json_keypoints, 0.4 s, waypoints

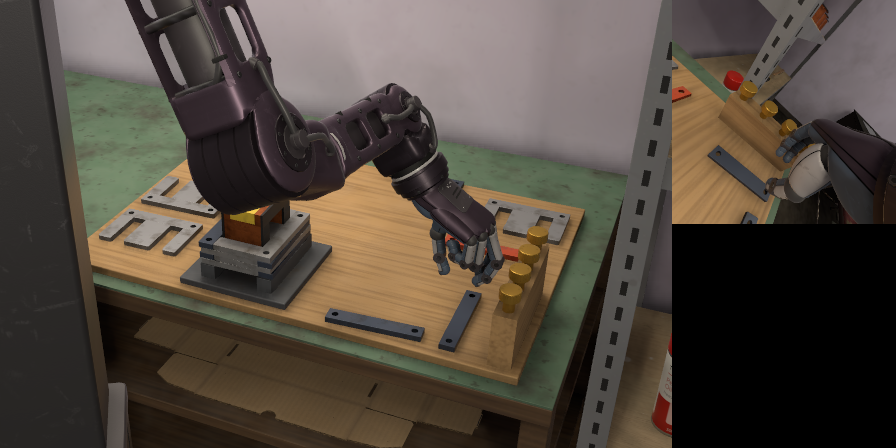R 113 -509 101, 0 0 -100, -53 -85 0, 28, tips 13 19 105, 20 59 105, 5 60 105, -8 34 56, -17 33 50. Base. Camera -756 -202 700, 85 -15 -51, -17 -98 1
{"arm": {"points": [113.6, -509.2, 220.8, 126.1, -488.8, 100.8, 100.7, -529.0, 100.8], "thumb": [12.6, 19.3, 104.6], "index": [19.7, 59.3, 105.2], "middle": [5.4, 59.7, 105.4], "ring": [-8.3, 33.7, 55.9], "little": [-17.5, 32.6, 50.0]}, "base": [0.0, 0.0, 0.000]}

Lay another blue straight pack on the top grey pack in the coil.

{"arm": {"points": [116.1, -509.0, 142.8, 126.0, -487.7, 22.7, 100.0, -528.1, 23.0], "thumb": [12.7, 18.7, 105.0], "index": [19.6, 59.3, 105.8], "middle": [5.4, 59.8, 105.4], "ring": [-8.3, 33.8, 56.0], "little": [-17.2, 32.6, 50.0]}, "base": [-0.1, 0.0, 0.000]}
